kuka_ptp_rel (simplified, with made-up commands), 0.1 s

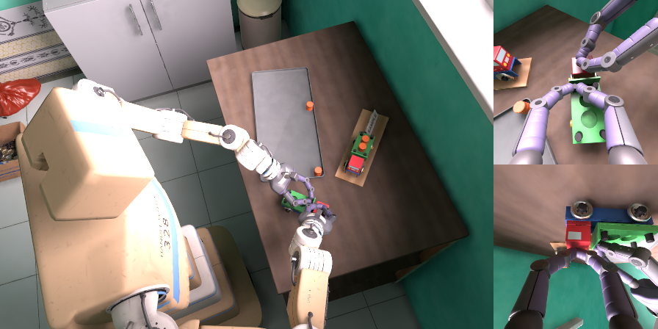R joints 69 29 -94 91 -26 -25 -3, 514 -67 82, 52 49 -70, -68 73 0, 0, tips 0 -5 145, 0 5 146. L joints 30 8 -42 84 -32 -41 121, 493 -19 66, 53 -57 -63, -76 -64 -6, 1, tips 0 8 145, 0 -10 146. Torso joints 538. Base. Camera 222 -399 1257, 11 42 -90, 93 -37 -6

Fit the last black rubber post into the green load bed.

L: GRIP(0.0)
